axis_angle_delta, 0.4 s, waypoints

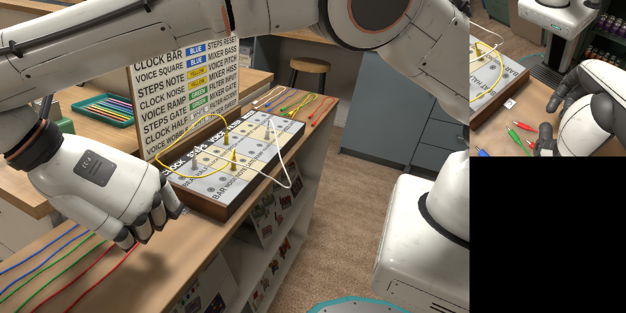R 546 302 65, 21 -38 -90, -95 -29 -10, 7, tips 24 46 155, 25 88 157, 9 61 105, -14 58 94, -30 56 84. Base. Camera 234 579 421, 40 -76 -51, -87 -50 6

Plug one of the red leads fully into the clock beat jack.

position: 0.1 0.1 -2.5; rotation: -0.21 0.70 0.68 1.0; gripper: 0.7; thumb: 0.0 -0.1 0.0; index: 0.0 0.0 0.0; middle: 0.0 0.0 0.0; ring: 0.0 0.0 -0.1; little: 0.1 0.0 0.0
